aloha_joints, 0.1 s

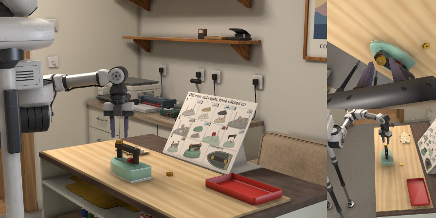R joints -78 94 78 121 80 97 86, 629 118 158, 0 -1 -100, 76 -65 1, 37. Torso joints 652. Base. Camera -355 -1483 580, 59 79 -17, 80 -60 0
[-1.358, 1.647, 1.368, 2.108, 1.391, 1.698, 1.508, 0.34, 0.652, 0.000, 0.000, 0.000]

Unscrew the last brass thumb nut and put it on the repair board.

[-1.363, 1.630, 1.396, 2.120, 1.419, 1.682, 1.507, 0.34, 0.652, 0.000, 0.000, 0.000]
